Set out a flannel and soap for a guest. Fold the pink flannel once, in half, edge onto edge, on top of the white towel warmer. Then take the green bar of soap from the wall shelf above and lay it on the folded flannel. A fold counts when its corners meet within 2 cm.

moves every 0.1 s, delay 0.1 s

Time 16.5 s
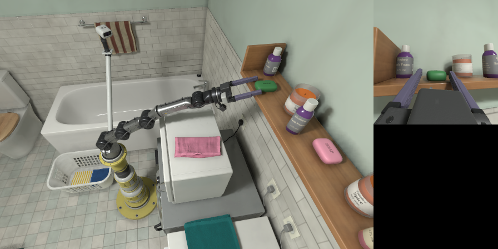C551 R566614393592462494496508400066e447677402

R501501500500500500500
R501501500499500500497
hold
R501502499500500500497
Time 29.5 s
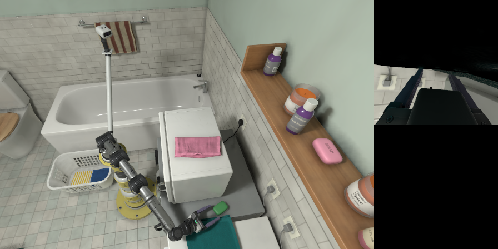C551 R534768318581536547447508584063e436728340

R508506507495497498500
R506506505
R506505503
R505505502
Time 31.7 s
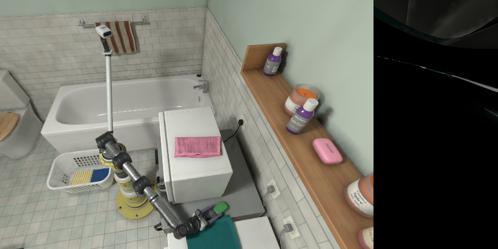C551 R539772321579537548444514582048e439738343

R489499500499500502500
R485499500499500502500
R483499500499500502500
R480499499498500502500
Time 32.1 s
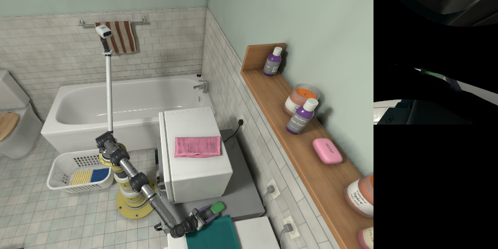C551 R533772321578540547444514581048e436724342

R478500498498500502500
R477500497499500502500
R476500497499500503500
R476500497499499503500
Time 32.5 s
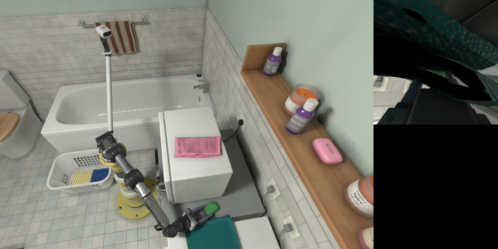C551 R524772320578543546444514581048e433716342

R476500498499499502500
R476500497499500502500
R478500497498500502500
R482500498499500502500
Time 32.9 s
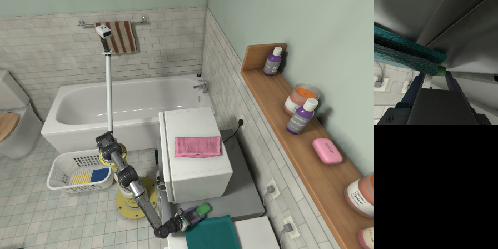C551 R514772319576546546443514581048e428708341

R486500498499500502500
R493500499
hold
hold
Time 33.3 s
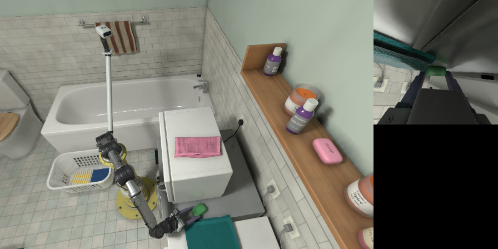C551 R509772318575549545442514581048e425704341

R500500500500500500515
hold
hold
hold
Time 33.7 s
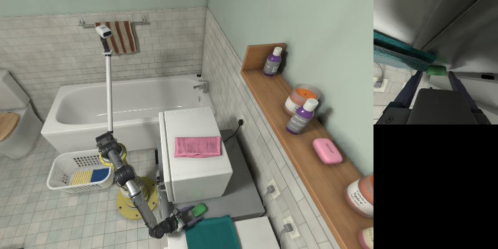C551 R509772318575549545442514581063e425704341

R503501502500500503500
R508501504498500507500
R511502506496500510500
R511504506496501510500
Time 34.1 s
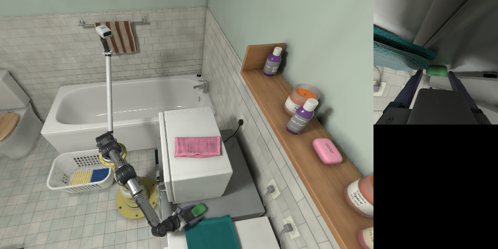C551 R511772319571555544442512580063e426704342

R509505505497501509500
R508505505498501507500
R506503504498501504500
R503502502
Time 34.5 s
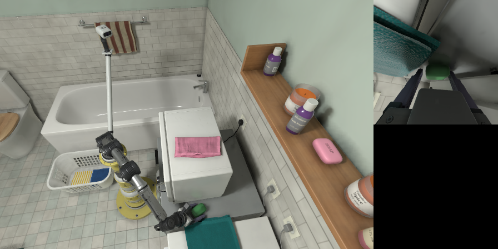C551 R515774322565565541441508581063e430702345

hold
hold
hold
R500500500500500500493
hold
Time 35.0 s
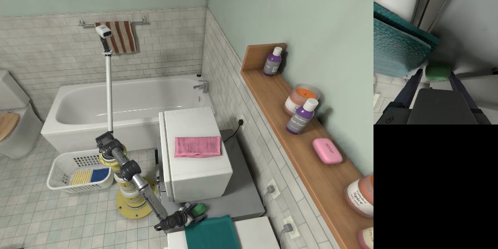C551 R515774322564565540442508581063e431702346

hold
R500500500500500500493
hold
R500500500500500500493
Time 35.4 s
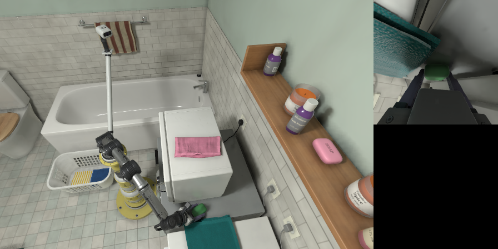C551 R515774322564565540442508581052e431702346

hold
hold
R500497499
R500493499
R500489498
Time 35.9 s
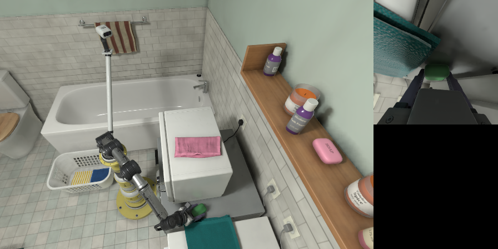C551 R515774322564565540442508581051e431702346

R499486497
R499484496
R498481494
R498481494
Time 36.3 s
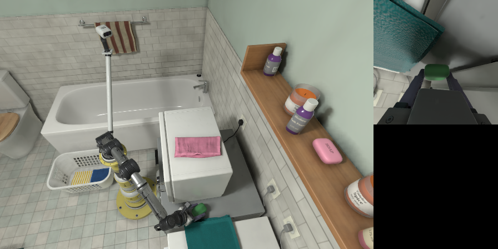C551 R515767320564565540442508581051e430700346

R498484495
R499490497
hold
hold
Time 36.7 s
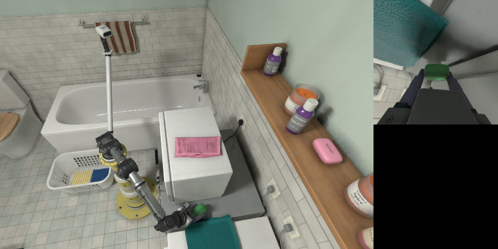C551 R514762318564565540442508581051e429697346

R500500500
hold
R500496499
R499489498501501500500
R498480496501502499500
R497471494501503499500
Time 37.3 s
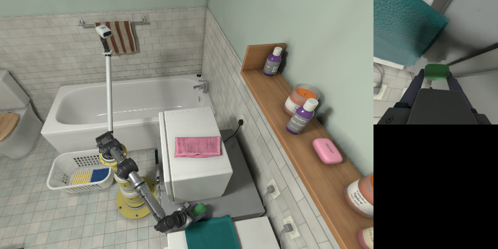C551 R514760318565565540442508581051e428697346

R496464492501505499500
R496459491502506498500
R495456492503506498500
R495455493503505498500
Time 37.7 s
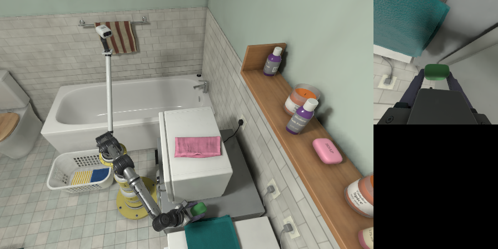C551 R513745315569563536448507585051e425690347

R496455494502506497500
R497455497502507497500
R497454499502507497500
R496454499502507497500
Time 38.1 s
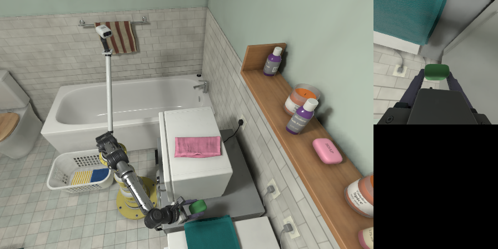C551 R511725312574559532456506590051e420681350

R496455499502507497500
R497455500503507496500
R497455501503507496500
R497455502502508497500
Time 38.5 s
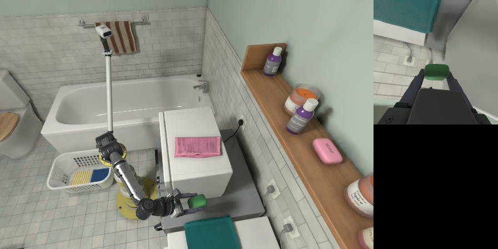C551 R509705312580554526467504594051e415673354

R497456507502507498500
R498459516501505499500
R498462523501505499500
R499463526501505500500
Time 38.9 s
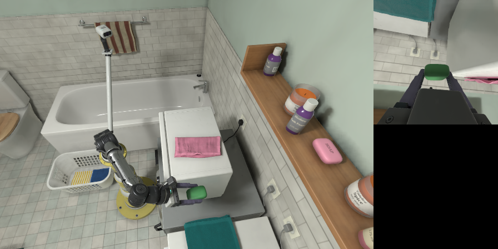C551 R508687316584551519476502597051e411665361

R500471531501504502500
R501482538501502503500
R502490542500502504500
R502496544500502506500
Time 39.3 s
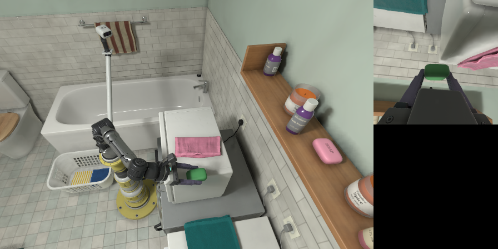C551 R508674329584552515482501598051e407656373

R502499545500502506500
R503500544500502506500
R503501542500502505500
R503503539500501505500
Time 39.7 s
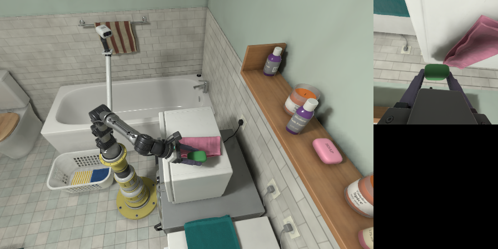C551 R509673349579560512486500599051e403650386

R503507535500501504500
R504510533500501503500
R503512528500501503500
R502514520
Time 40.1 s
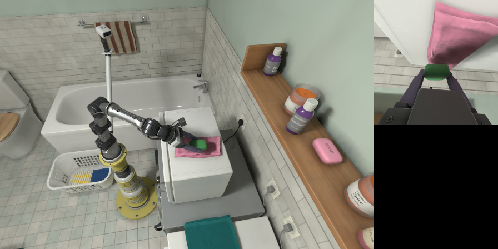C551 R511676365576564510488499599051e400647394

R501515512500500501500
R501514507
R501510503
R500504501
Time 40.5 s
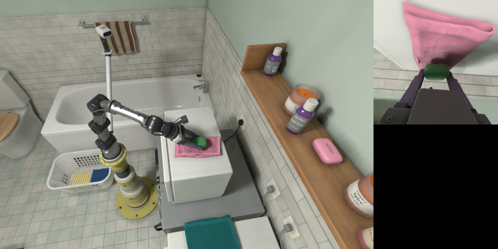C551 R511682371575566509488499599051e399646397

R500501500
hold
hold
R500502500
R500504500
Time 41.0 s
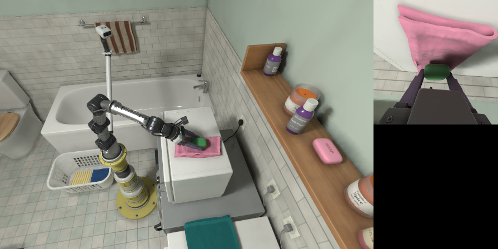C551 R512684371575566509488499599051e399646397

R500504500
R500504500500500501511
R500503500
R500502500500500500500
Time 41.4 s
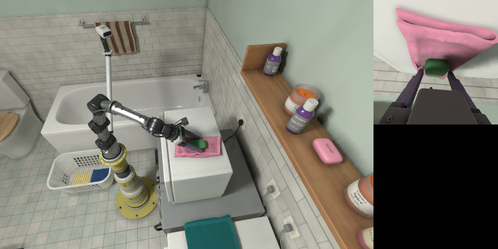C551 R512685371574566509488499599062e399646397

hold
R499499500500500500503
R498493500
R496485499500500500504
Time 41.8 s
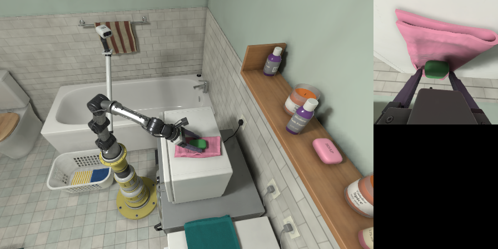C551 R511685371574566509488499599065e399646397

R492479499
R487476498500500500505
R479472497
R472470496500500500504
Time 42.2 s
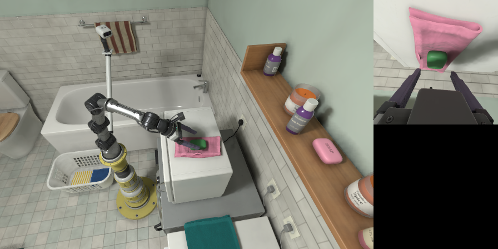C551 R507676371574566509488499599074e397645398

R470470497
R472473497
R478478497
R485486498
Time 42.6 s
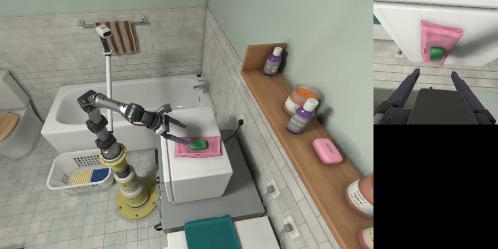C551 R494663369575566509488499599078e389643400

R493494499
R498497500
hold
hold
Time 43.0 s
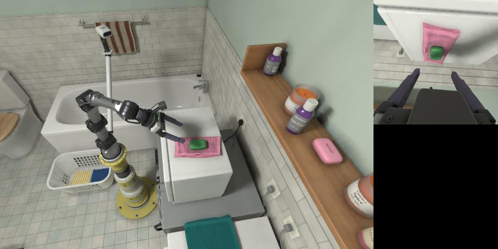C551 R492661369574566509488499599078e387643401

hold
hold
hold
hold
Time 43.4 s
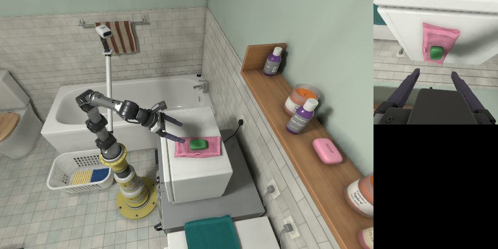C551 R492661369574566509488499599078e387643401

hold
hold
hold
hold
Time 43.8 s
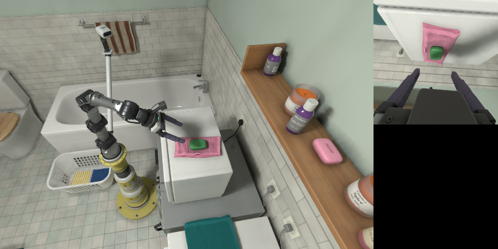C551 R492661369574566509488499599078e387643401

done
